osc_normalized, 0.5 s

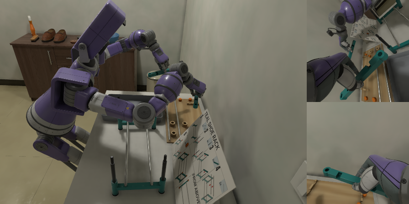R 673 -51 241, 14 37 -92, 94 -34 1, 7, tips 15 30 124, 16 60 126, 6 45 64, -10 42 56. L 514 161 286, 31 16 -94, -47 89 0, 7, tips 16 -31 125, 16 -61 125, 7 -45 62, -10 -43 56. Base. Camera 321 -990 830, 10 83 -56, 99 -9 4

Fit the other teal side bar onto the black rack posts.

[-0.053, -0.060, 0.191, 0.002, -0.005, -0.068, 1.00, 0.000, 0.000, 0.000, 0.000, 0.000, 0.000, 0.000, 0.000, 0.000, 0.000, 0.000, 0.000, 0.006, -0.004, 0.015, 0.000, 0.000, 0.000, 1.00, 0.000, 0.000, 0.000, 0.000, 0.000, 0.000, 0.000, 0.000, 0.000, 0.000, 0.000, 0.000, 0.000, 0.000, 0.000]
